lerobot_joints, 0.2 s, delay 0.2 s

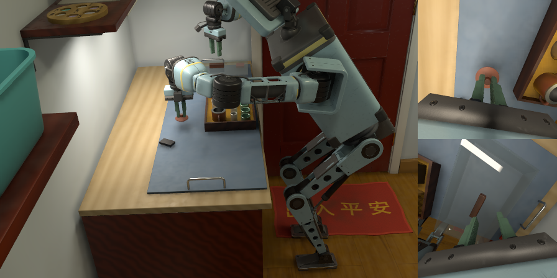R joints 143 66 -89 113 -75 104 10, 450 -337 155, 0 0 -100, 63 -77 0, 42. L joints 132 24 -94 81 98 -91 -34, 588 122 70, 0 0 -100, -100 0 0, 13. Torso joints 312. Base. Camera 359 1755 931, 7 -85 -52, -100 -3 -7
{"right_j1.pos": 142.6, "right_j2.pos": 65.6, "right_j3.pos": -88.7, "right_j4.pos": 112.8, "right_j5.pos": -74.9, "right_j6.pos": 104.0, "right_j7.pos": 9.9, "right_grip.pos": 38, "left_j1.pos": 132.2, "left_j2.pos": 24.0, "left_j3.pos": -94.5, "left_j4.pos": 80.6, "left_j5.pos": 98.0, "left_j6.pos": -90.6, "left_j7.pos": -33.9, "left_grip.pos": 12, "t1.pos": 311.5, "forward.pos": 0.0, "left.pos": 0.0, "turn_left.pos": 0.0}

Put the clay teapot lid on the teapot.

{"right_j1.pos": 142.3, "right_j2.pos": 65.7, "right_j3.pos": -88.9, "right_j4.pos": 112.9, "right_j5.pos": -75.1, "right_j6.pos": 103.7, "right_j7.pos": 9.9, "right_grip.pos": 38, "left_j1.pos": 136.7, "left_j2.pos": 30.1, "left_j3.pos": -91.2, "left_j4.pos": 99.4, "left_j5.pos": 102.6, "left_j6.pos": -93.9, "left_j7.pos": -20.7, "left_grip.pos": 0, "t1.pos": 314.0, "forward.pos": 0.0, "left.pos": -0.1, "turn_left.pos": 0.0}
